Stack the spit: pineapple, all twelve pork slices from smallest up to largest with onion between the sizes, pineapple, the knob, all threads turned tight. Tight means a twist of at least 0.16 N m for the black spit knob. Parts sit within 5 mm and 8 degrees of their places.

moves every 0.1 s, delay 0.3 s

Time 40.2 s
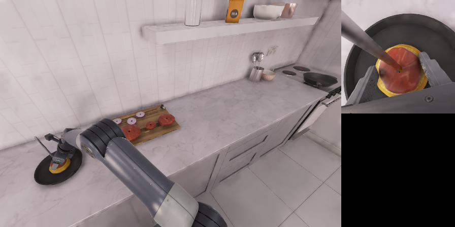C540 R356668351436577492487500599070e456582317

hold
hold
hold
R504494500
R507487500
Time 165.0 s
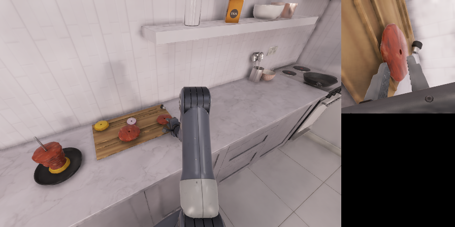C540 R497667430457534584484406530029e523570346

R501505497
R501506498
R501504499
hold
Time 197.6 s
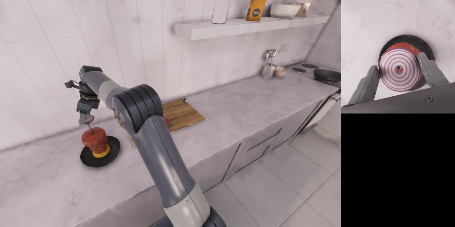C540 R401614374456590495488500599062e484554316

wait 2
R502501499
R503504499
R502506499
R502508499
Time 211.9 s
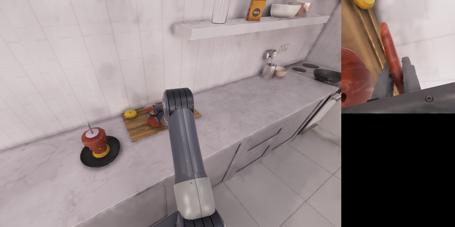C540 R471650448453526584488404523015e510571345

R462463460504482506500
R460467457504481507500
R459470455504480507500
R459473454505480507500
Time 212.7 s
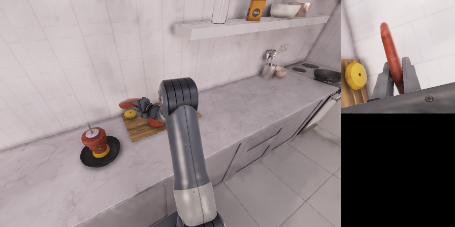C540 R443622418416509554495401509015e508556331

R459484452504482507500
R463490457503485505500
R468495461503487504500
R477502470502491504500
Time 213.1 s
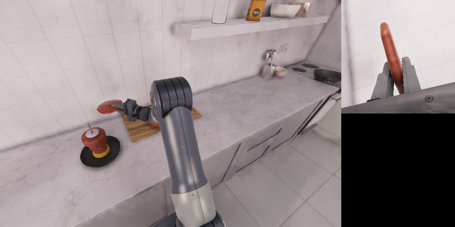C540 R424613397404498527503400502015e503554327

R485505480501494503500
R492503489
hold
R501499499
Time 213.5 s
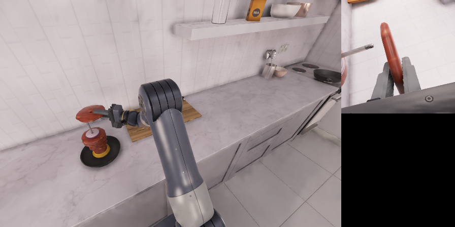C540 R411611380401491508509400500015e496555326

hold
R501500498
R501503489
R500507480
R500507485
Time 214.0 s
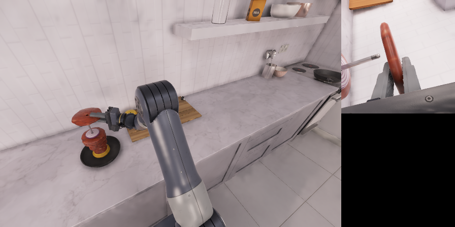C540 R408612378401490505510401500015e494556326

R501505495
R501504499
R501504499
R501503499
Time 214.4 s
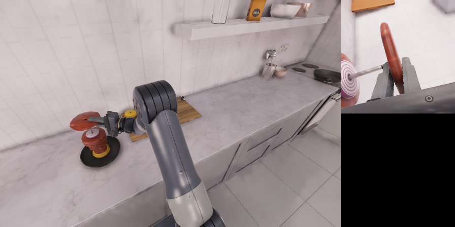C540 R408615372401490505510401500015e494555325

R501502500
hold
R502499499
R502499499
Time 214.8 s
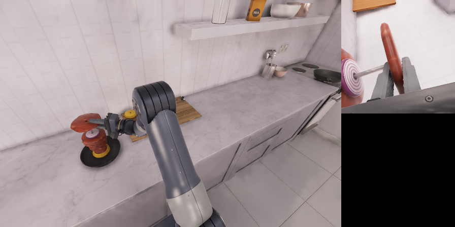C540 R408617372401490505510401500015e493557326

hold
R501500500501500500500
R501506499501500499500
R501513499500500497500
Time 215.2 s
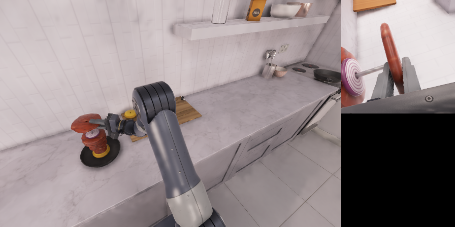C540 R408618372401490505510401500015e493557326

R501519499500500495500
R501521500500500493500
R501518500499500492500
R501514499499500492500
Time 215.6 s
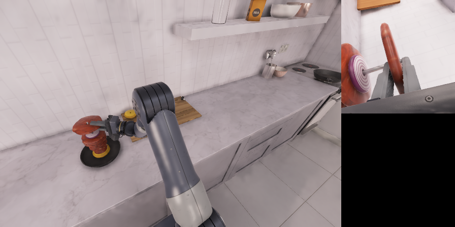C540 R408622372400493505507400499015e492558327

R501510499500500494500
R501506499500499496507
R501501499
R501497499
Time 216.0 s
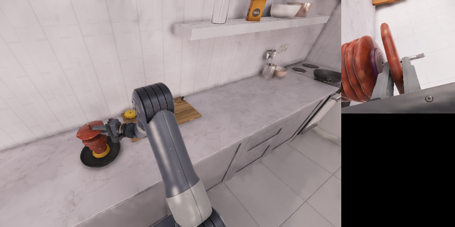C540 R408630372400505505495400500015e492559328

hold
hold
hold
hold
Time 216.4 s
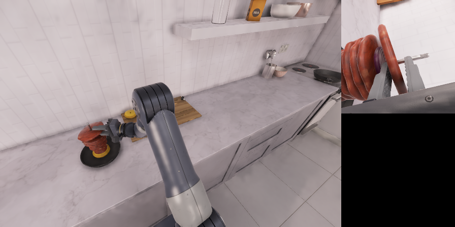C540 R408631372400508504492400500022e492559327

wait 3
R508498499
R516498498
R526498498
R532499497
R529499498
R524499499500501500507
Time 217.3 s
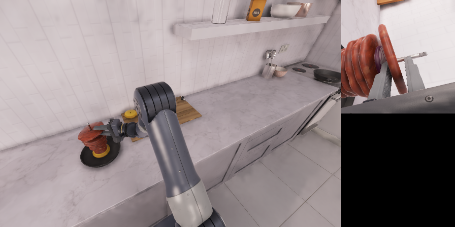C540 R411630372400508505492400500022e494558327

R530498503499506499500
R540497509498511498500
R551500518498516496500
R557506527497520495500
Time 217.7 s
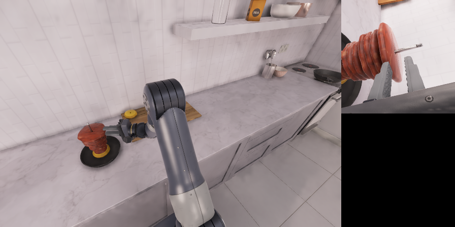C540 R423630372400508505492400500022e500555328

R558512534496523494500
R558516538496525494500
R555518540497526494500
R555522542496527493500
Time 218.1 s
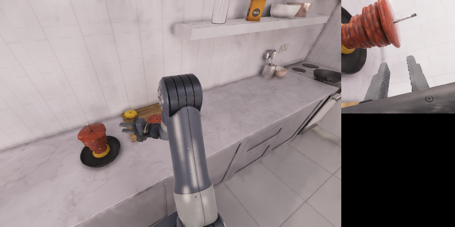C540 R443631380405513527488401506029e510550324

R552525543496526494500
R549527543496525494500
R542530539497522494500
R533530533497518495500
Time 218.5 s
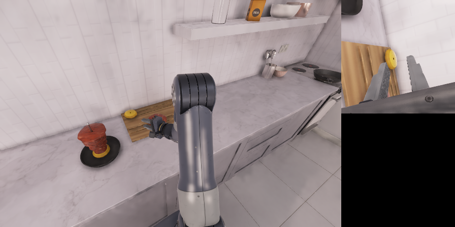C540 R468639397423524560483403517029e517550326

R521528524498513497500
R510523515499509498500
R502513507
hold
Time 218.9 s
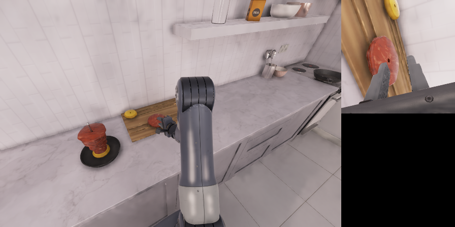C540 R486651414448532579483405527029e519556333

hold
hold
hold
hold
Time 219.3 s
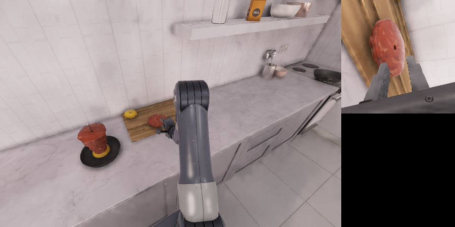C540 R488658418455534583484406530029e518561338

R500499500
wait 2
R500500499
hold
R500501500
R499509501
R498518501
R498520503
R498517504
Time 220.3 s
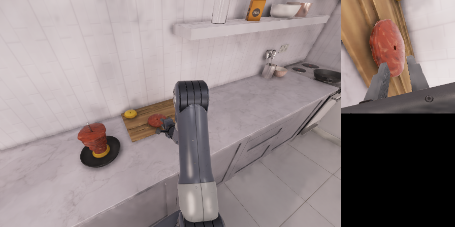C540 R488658419455534583484406530029e518561338

R497511505
R496505506
R496502507
R496499507
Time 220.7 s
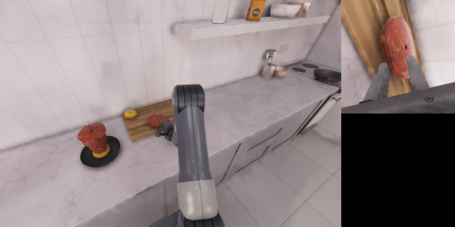C540 R487666420455534583484406530029e517567344

R498498504
R500496501
R500491501
R500487501
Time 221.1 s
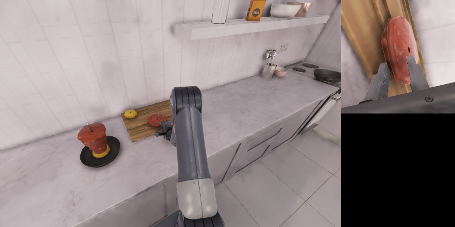C540 R485668423455534583484406530029e515570345

R499486501499500499500
R499487502498501499500
R499490502498500499500
R499493501
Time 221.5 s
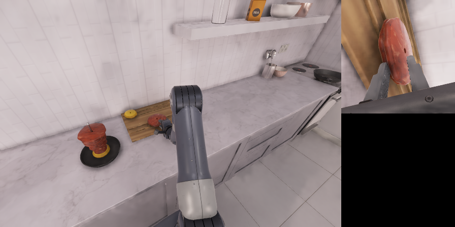C540 R485664424455534583484406530029e516567344

hold
hold
hold
R499498502502500501500
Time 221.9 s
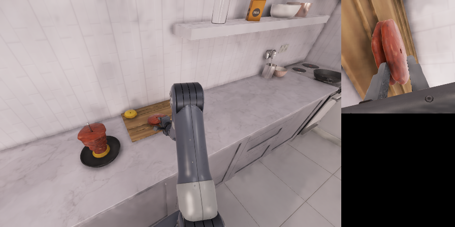C540 R484660425456537582482407532029e515564341

R498497506504501502500
R495497511506500503500
R492497514506500503500
R490498519505500503500
R488498521
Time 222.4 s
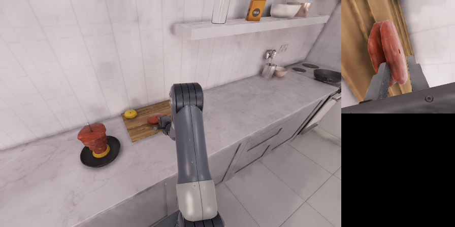C540 R483660427455534583484406530029e515565341

R490499519499500499500
R493499514496500498500
R497499507
R499499501499500499500
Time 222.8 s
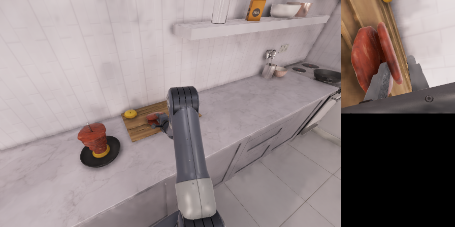C540 R479659435454527585487404523029e513570345

hold
hold
hold
hold
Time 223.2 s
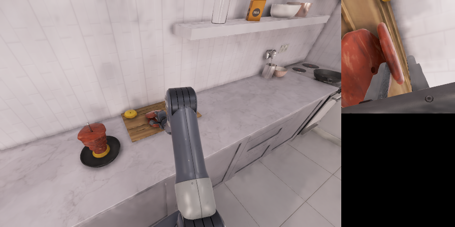C540 R477659439455531584485405527029e512570345

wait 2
R501499498
hold
R501499499
hold
R499499502499500500500
R497499505497500499500
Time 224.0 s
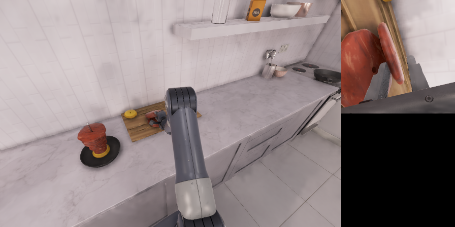C540 R477659439455531584485405527029e512570345

R494501510496500498500
R492503516495500498500
R491507518495500498492
R492508517
R493507513498500499500
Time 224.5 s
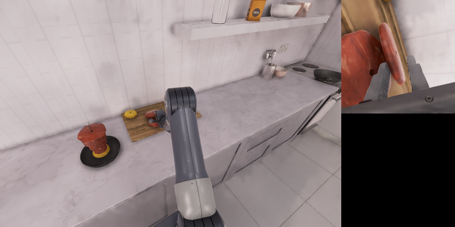C540 R475659441455535582483406531029e511570345

R495503508498500499500
R497500504498500499500
hold
hold
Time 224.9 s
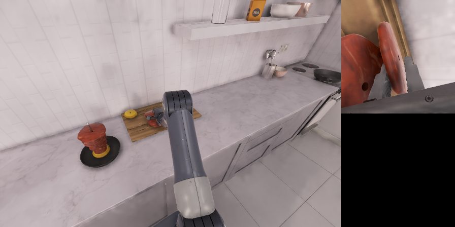C540 R472663449456541580481409536022e509575348

hold
R501499499501500500497
hold
R500497499501500501500
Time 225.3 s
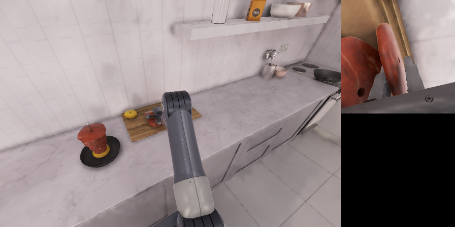C540 R471663450457543579480410538022e508576349

R500494500503500502500
R500492500506500503497
R501490499509500505500
R502487497511500506497
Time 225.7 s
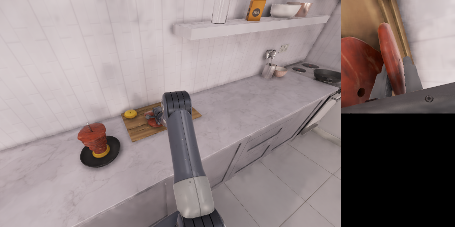C540 R471663450456541580481409536019e508576349

R504485495512501506500
R504486494511501506500
R503487495509500504500
R502491496506500503500
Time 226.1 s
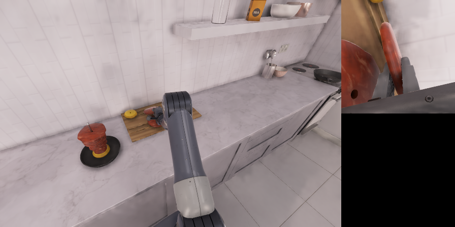C540 R471658449454526585488404523013e509577349

R501495498
R500498499501500500503
R500499499500500500500
hold
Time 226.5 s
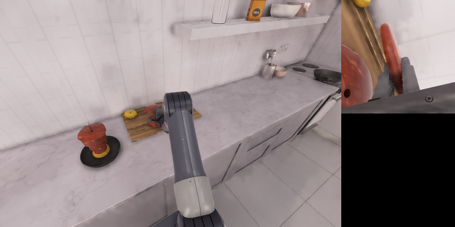C540 R472654448453514587494401513013e509577350

R501499499500500500497
hold
R500498499501500500492
hold
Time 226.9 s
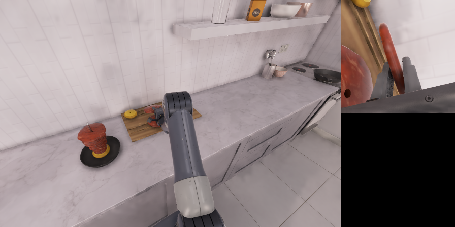C540 R472654448453514587493401513017e509577350

R500499499500500500505
R501499499
hold
hold
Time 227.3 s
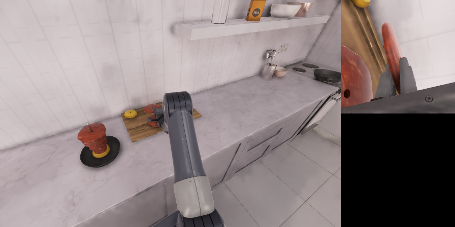C540 R472654448453514587493401512008e509577349

hold
R498486497501497501500
R493471493501493502500
R486458485502490503500
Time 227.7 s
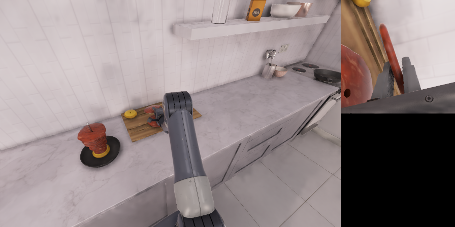C540 R472654447453515587493401513015e509577349

R478452476502487503500
R470453469503484504500
R465454464503482504500
R462458460503481504500
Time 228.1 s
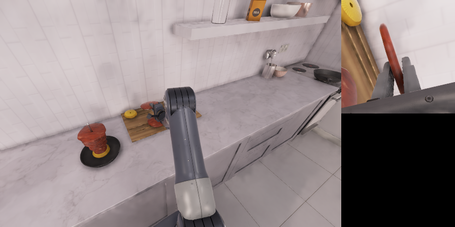C540 R467641443443512581495401510015e511570345

R460461456503480505500
R458466454503480506500
R456471453503480505500
R455476451503480505500
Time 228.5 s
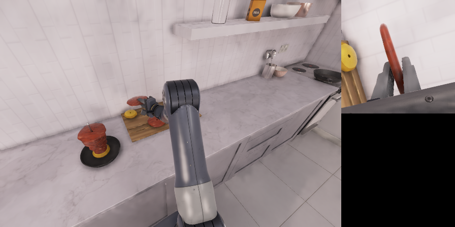C540 R452622427423505563498400506015e511559335

R455480449503480505500
R456487449503480505500
R455492448504481505500
R460500454503485504500
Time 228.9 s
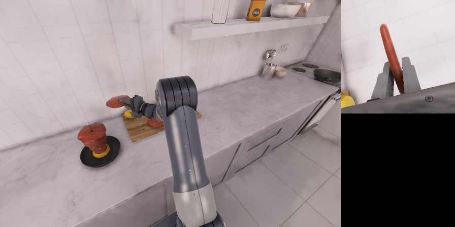C540 R433611406408497538504400502015e507553328

R465506459502487503500
R474509469501490502500
R482510478501493502500
R492506489
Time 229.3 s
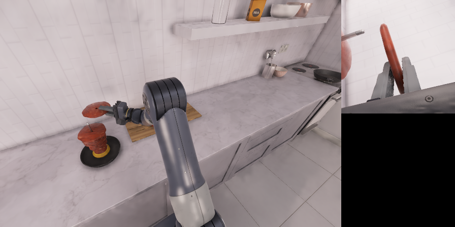C540 R415609385401491513509400500015e500554325

hold
hold
R501502492
R500505485
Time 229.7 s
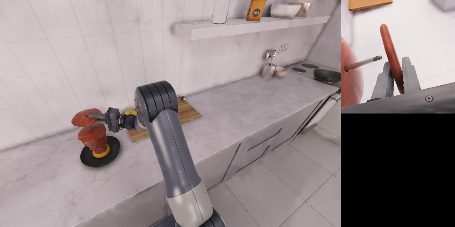C540 R408613377401489505511401500015e494556326

R500505488
R501504496
R501505499
R501505499
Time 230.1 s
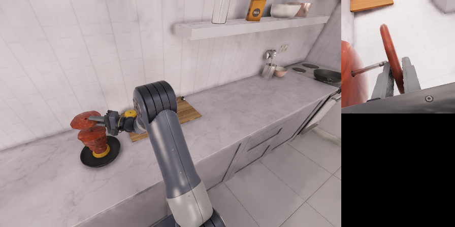C540 R408614373401489505511401500015e493556325

R501503499
R501502499
hold
hold
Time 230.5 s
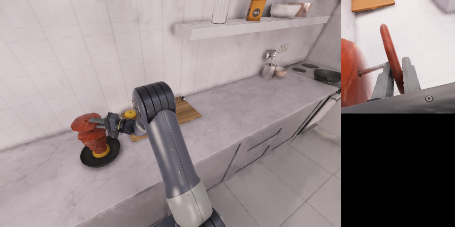C540 R408617373401489505511401500015e493557326

hold
R501507500500500498500
R501515500500500495500
R501518500500500492500
R501516499500500491500
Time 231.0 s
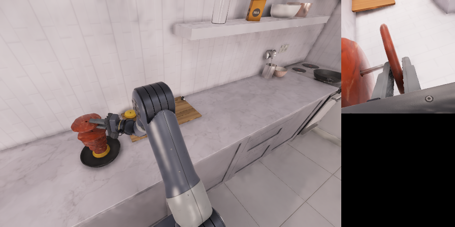C540 R407618373401489505511401500015e492558327

R501512499500500492500
R501507499500500494507
R501502499500500497500
R501498499
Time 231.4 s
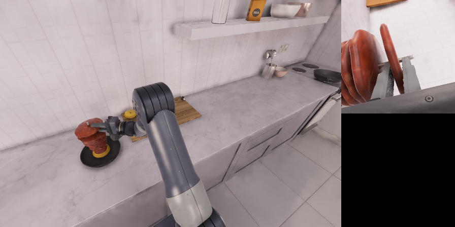C540 R407626373400501505499400500015e492558327

hold
R501498499500500500500
hold
hold
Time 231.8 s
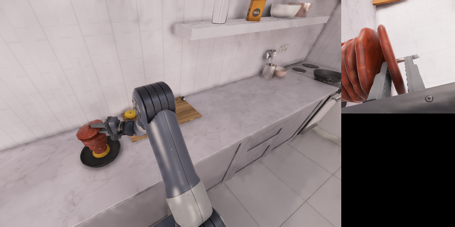C540 R407627373400506505494400500023e493557326

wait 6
R508499500
R516499499
R526498498
R532498498
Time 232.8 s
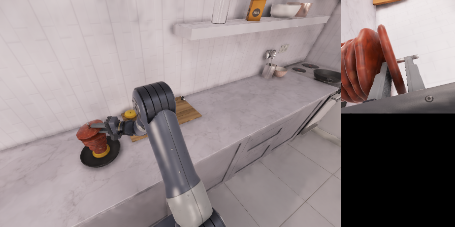C540 R408627373400506505494400500023e493557326

R529498498
R524498499499501500507
R530498503499505499500
R542499509498510497500
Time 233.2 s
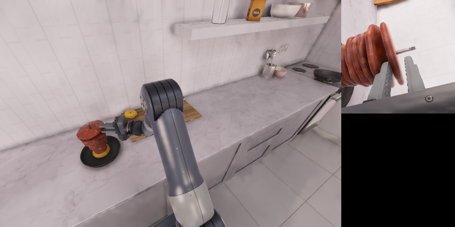C540 R419627373400506505494400500023e498555326

R552504519497516496500
R557511528497521495500
R559518536496524494500
R557522539496525493500
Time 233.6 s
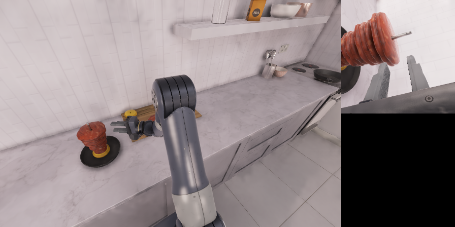C540 R434627376402509516491400503030e505551325

R554525540496525493500
R554528542496526493500
R551531542496526493500
R547533541496524493500
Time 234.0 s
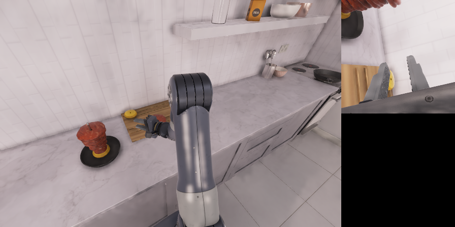C540 R459635392415519548485402513030e515549324

R541535538496521494500
R533535533497518495500
R520530524498514497500
R508524515499509498500
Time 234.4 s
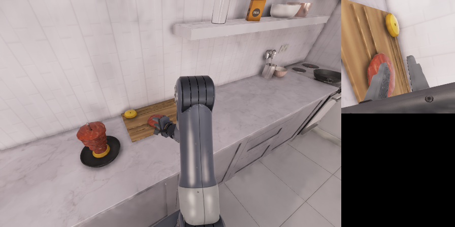C540 R480648410439530574483405524030e519554331

R503514507
R501504501500502499500
hold
hold
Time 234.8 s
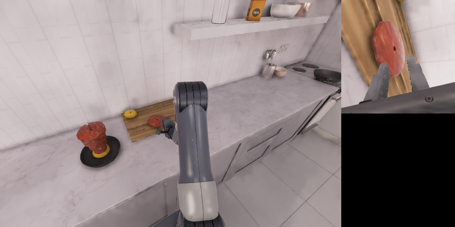C540 R487661419454534582484406530030e518562340

R500499500
hold
R499504501
R497512504
R496516506
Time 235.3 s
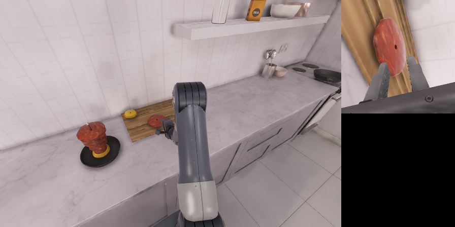C540 R488661420455534583484406530030e517563340

R497513506
R498509505
R498504505
R497500505
